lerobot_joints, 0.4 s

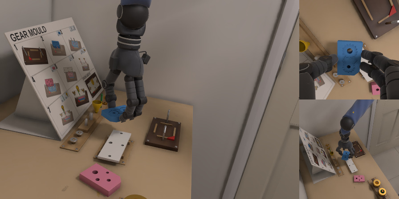R joints 107 32 -125 91 -63 13 -18, 846 -235 909, 0 1 -100, -97 24 0, 49, tips 0 -36 176, 15 35 178, -15 35 178. Torso joints 718. Base. Camera 438 355 1243, 44 -81 -38, -84 -52 16
{"j1.pos": 106.6, "j2.pos": 31.7, "j3.pos": -125.1, "j4.pos": 90.9, "j5.pos": -63.1, "j6.pos": 13.3, "j7.pos": -17.8, "grip.pos": 32, "thumb_x.pos": 0.0, "thumb_y.pos": -36.1, "thumb_z.pos": 176.4, "index_x.pos": 15.2, "index_y.pos": 35.2, "index_z.pos": 178.0, "middle_x.pos": -15.2, "middle_y.pos": 35.3, "middle_z.pos": 178.0, "t1.pos": 718.2, "forward.pos": 0.0, "left.pos": 0.0, "turn_left.pos": 0.0}

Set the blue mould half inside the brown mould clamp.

{"j1.pos": 109.9, "j2.pos": 41.5, "j3.pos": -127.4, "j4.pos": 99.5, "j5.pos": -63.7, "j6.pos": 10.3, "j7.pos": -46.6, "grip.pos": 23, "thumb_x.pos": 0.0, "thumb_y.pos": -23.3, "thumb_z.pos": 173.6, "index_x.pos": 15.2, "index_y.pos": 25.9, "index_z.pos": 176.2, "middle_x.pos": -15.2, "middle_y.pos": 26.4, "middle_z.pos": 176.0, "t1.pos": 718.3, "forward.pos": 0.0, "left.pos": -0.1, "turn_left.pos": 0.0}
